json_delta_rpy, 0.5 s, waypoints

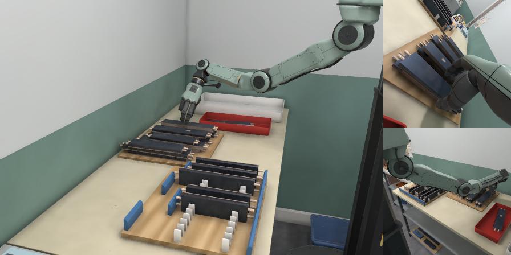R 724 -230 910, 26 -2 -97, 12 99 1, 75, tips 19 9 148, 30 103 150, 8 103 150, -13 49 80. Base. Camera 416 1432 1443, 16 -93 -33, -98 -18 2

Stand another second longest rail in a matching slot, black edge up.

{"arm": {"position": {"x": -1.4, "y": 7.9, "z": -22.0}, "grip": 0.60, "thumb": {"thumb_x": 0.6, "thumb_y": 3.3, "thumb_z": 0.0}, "index": {"index_x": 0.0, "index_y": -2.1, "index_z": 0.0}, "middle": {"middle_x": 0.0, "middle_y": -2.1, "middle_z": 0.0}, "ring": {"ring_x": 0.0, "ring_y": -1.0, "ring_z": 0.0}}}
